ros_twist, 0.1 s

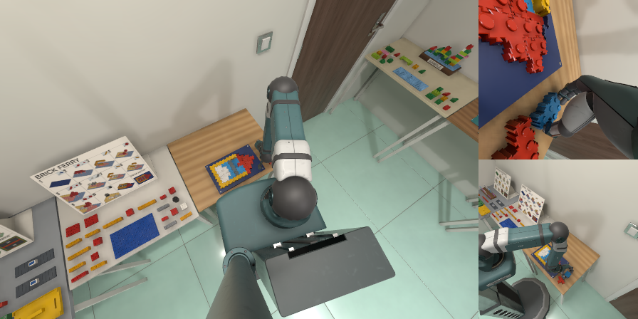R 460 -137 20, 14 -53 -84, 93 37 -7, 53, tips 15 13 124, 21 81 126, 4 81 125. Base. Camera -2 157 994, 40 -11 -91, -27 -96 0

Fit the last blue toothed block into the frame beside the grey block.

twist: {linear: {x: 0.000, y: 0.000, z: 0.000}, angular: {x: 0.00, y: 0.00, z: 0.00}}
gripper: {position: 0.045}
thumb: {thumb_x: 0.000, thumb_y: 0.025, thumb_z: 0.005}
index: {index_x: -0.001, index_y: -0.027, index_z: 0.000}
middle: {middle_x: 0.005, middle_y: -0.026, middle_z: 0.000}
cmd_vel: {linear: {x: 0.000, y: 0.000}, angular: {z: 0.00}}
